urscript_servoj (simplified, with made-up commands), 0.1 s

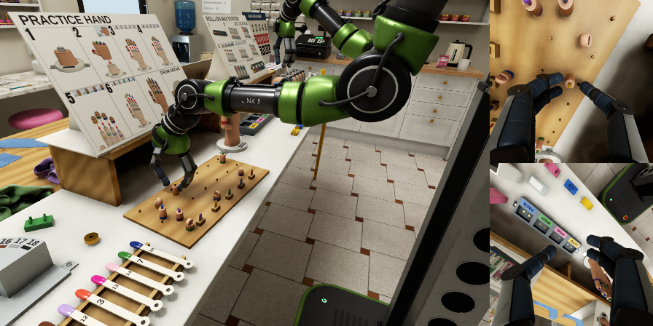R joints 17 5 119 -17 -87 -159, 494 -378 272, 0 -1 -100, -73 68 0, 45, tips 0 -31 146, 12 31 147, -12 31 147. L joints -2 7 77 -12 -46 -161, 572 219 44, 0 0 -100, 98 20 0, 25, tips 0 22 146, 12 -21 146, -12 -21 147. Torso joints 814. Base. Camera 171 727 433, 34 -82 -46, -92 -40 4
right: servoj([0.2890, 0.0875, 2.0755, -0.2931, -1.5184, -2.7692])
right: rq_move(164)
right: set_thumb([0.000, -0.031, 0.146])
right: set_index([0.012, 0.031, 0.147])
right: set_middle([-0.012, 0.031, 0.147])
left: servoj([-0.0391, 0.1223, 1.3520, -0.2167, -0.7983, -2.8071])
left: rq_move(204)
left: set_thumb([0.000, 0.022, 0.146])
left: set_index([0.012, -0.021, 0.146])
left: set_middle([-0.012, -0.021, 0.147])
set_torso([0.814])
set_base([0.000, 0.000, 0.0000])

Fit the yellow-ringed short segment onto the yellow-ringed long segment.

right: set_index([0.012, 0.030, 0.147])
right: set_middle([-0.012, 0.030, 0.147])
left: servoj([-0.0394, 0.1294, 1.3074, -0.2254, -0.7604, -2.7941])
left: set_thumb([0.000, 0.021, 0.146])
left: set_middle([-0.012, -0.020, 0.147])
set_base([0.000, 0.000, 0.0001])
